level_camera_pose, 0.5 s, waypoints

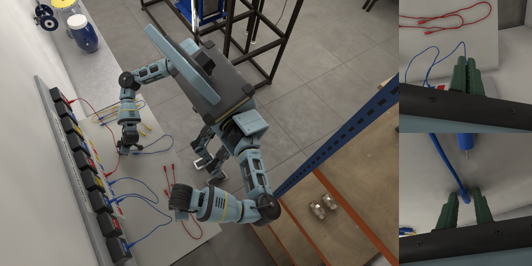R -488 1332 589, -51 86 -2, 6 1 -100, 24. L -81 988 183, -7 100 0, 10 0 -100, 3. Base. Camera 2128, -1 88 47, 100 1 0
R378833397449586498506501400024 L480747296493600500510500400003 B500500500

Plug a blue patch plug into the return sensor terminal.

R378833397449586497506501400000 L480747296493600500510501400006
